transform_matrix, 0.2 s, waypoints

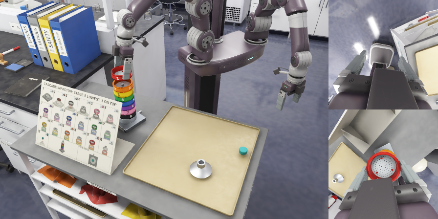R 62 -602 288, 0 -24 -97, -100 1 0, 90. L 449 35 107, 0 0 -100, 0 -100 0, 94. Base. Camera 1050 -918 877, -70 36 -62, 49 87 -4
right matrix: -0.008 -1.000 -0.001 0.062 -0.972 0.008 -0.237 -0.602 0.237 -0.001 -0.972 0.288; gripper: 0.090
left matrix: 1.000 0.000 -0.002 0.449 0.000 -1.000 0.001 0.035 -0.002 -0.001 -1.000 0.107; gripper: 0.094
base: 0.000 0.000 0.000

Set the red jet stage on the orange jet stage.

right matrix: -0.012 -1.000 -0.009 0.056 -0.971 0.014 -0.239 -0.603 0.239 0.006 -0.971 0.277; gripper: 0.081
left matrix: 1.000 0.000 -0.001 0.449 0.000 -1.000 0.001 0.035 -0.001 -0.001 -1.000 0.107
